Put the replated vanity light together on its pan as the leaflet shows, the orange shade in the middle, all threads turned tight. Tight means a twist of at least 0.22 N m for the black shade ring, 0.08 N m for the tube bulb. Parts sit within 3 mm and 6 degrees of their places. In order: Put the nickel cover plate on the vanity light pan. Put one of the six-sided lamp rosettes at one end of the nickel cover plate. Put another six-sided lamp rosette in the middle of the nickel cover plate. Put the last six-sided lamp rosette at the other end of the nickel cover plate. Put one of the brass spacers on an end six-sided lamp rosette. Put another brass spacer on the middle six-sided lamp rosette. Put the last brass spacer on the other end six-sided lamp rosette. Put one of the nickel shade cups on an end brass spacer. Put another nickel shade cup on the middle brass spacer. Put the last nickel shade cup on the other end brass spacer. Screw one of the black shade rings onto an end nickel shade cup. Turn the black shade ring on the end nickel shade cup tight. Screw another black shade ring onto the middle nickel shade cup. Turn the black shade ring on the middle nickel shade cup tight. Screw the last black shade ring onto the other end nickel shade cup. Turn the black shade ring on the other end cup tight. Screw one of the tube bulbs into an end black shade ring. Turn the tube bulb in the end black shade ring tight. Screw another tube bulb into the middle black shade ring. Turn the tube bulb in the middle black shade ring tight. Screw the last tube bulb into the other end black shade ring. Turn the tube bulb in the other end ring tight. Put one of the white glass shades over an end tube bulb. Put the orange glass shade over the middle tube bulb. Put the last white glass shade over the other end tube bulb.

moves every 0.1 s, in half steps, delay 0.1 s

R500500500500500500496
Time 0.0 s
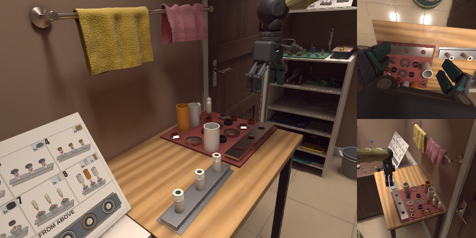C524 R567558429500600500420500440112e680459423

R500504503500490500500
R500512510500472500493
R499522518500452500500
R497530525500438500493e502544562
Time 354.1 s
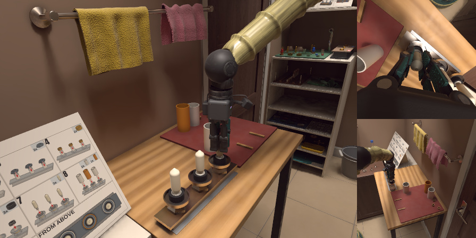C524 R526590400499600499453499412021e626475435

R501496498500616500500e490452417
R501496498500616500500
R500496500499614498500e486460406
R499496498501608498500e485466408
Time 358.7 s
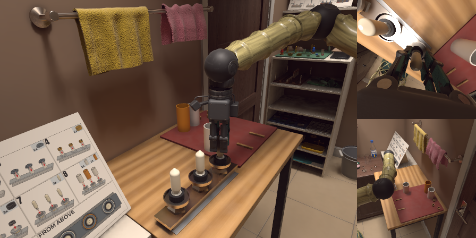C524 R526589400500600500521500598032e625514467

R500500500500442500500e498520507
hold
hold
hold
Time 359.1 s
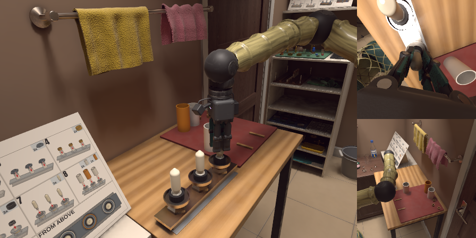C524 R526589400499600499486501599022e625518469

R499498498502500499500
hold
hold
R500498500500542500500
R500498500500586500500e503474491
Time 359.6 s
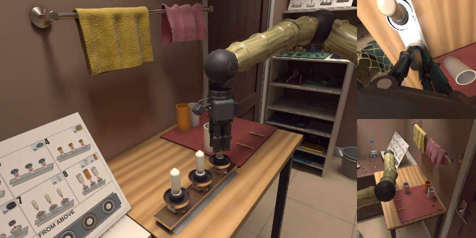C524 R526589400500600500486500599022e625518468

R501498498502602499500
R501498498500604500500e504466484
R501498498500606500500
R501498498500606500500e502464480
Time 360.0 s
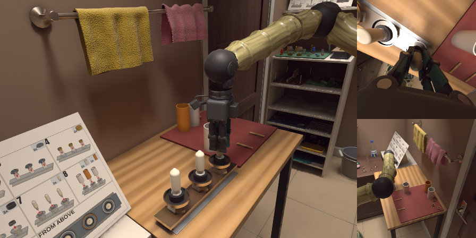C524 R526589400500600500555501584022e626511466

R501498498500606500500
R499498498500606500500e503460476
R499498496500606500500
R499498496500606500500e502458472
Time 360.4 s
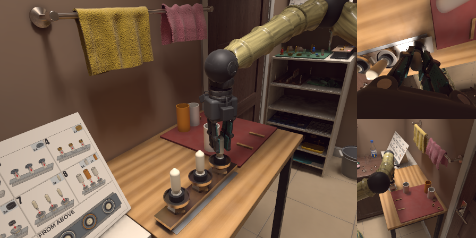C524 R526590400500600499598500518022e626503461

R499498496502606499500
R499498498500606500500e502454466
R499498498500606500500
R499498498500608500500e500452458
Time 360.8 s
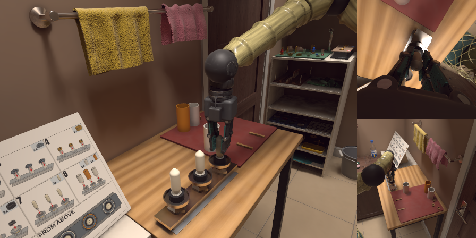C524 R526590400500600500580500441022e627493454

R499496498500610500500
R499496498500612500500e499448448
R499496498502614499500
R499496498502616499500e495444435
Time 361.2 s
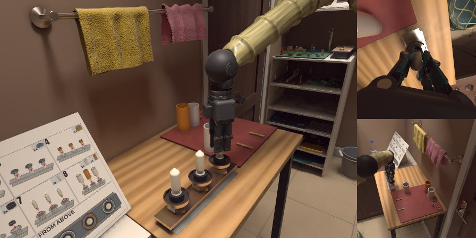C524 R526590400499600499509499400022e627482444

R499496498502614499500
R499496498500616500500
R499496498502616499500e493448414
R501494498502616499500
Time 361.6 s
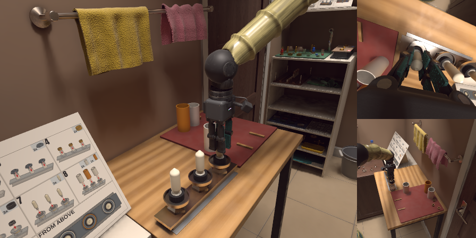C524 R526590400500600499428499430021e626470429

R501494498500616500500e489456407
R502494499502610499500
R500494500502598499500e486468412
R500494500502562499500
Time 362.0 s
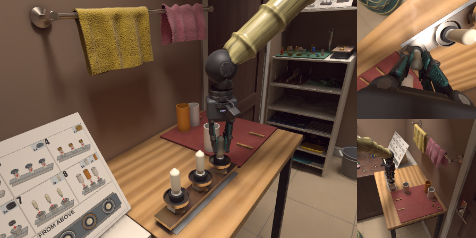C524 R526590400499600499401499510021e623461409

R500494500502522499500
hold
hold
R502498499500500500500
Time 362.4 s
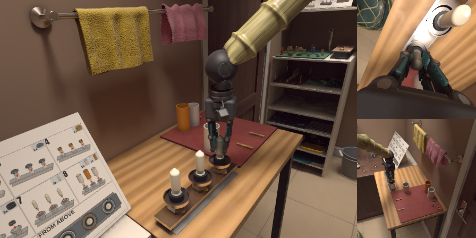C524 R526590400499600500407499537021e622459402

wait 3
R501496498500466500511
R501494498502428499500
R500494500500404500500e514528581
R500500500499390498500e513540600
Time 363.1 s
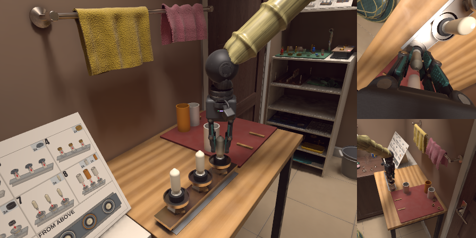C524 R526590400499600500401499512032e623460407

R499504502500386500500
R498502501500384500500e510550589
R501498498500382500500
R500500500500384500500e507556579
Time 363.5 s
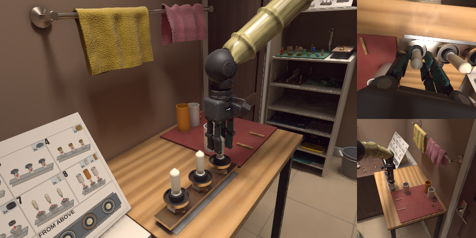C524 R526590400500600500427500432032e625470428

R500502500500386500500
R500502500500386500500e503558566
R499500498500386500500
R500502500500388500500e499556552
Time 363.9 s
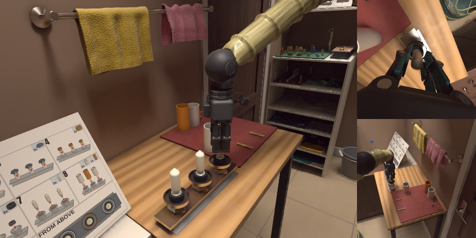C524 R526589400499600500507500400032e627482444

R499502498500390500500
R499502498500390500500e496552543
R499500498500390500500
R500500500500394500500e498548534
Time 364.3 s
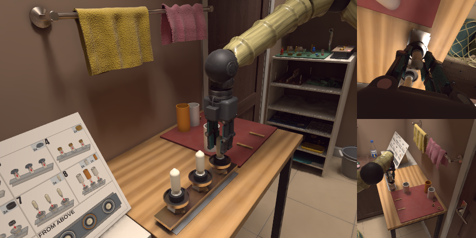C524 R526590400499600500580500440032e627493454

R500500500502394499500
R500500500500394500500e495544526
R499500498500394500500
R500502500500396500500e497542524
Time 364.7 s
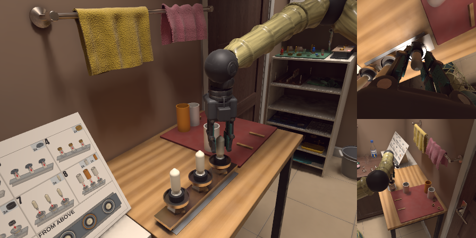C524 R526589400500600500598500517032e626503461

R500500500500394500500
R499500498500394500500e496540520
R499500498500396500500
R500502500500406500500e496532514
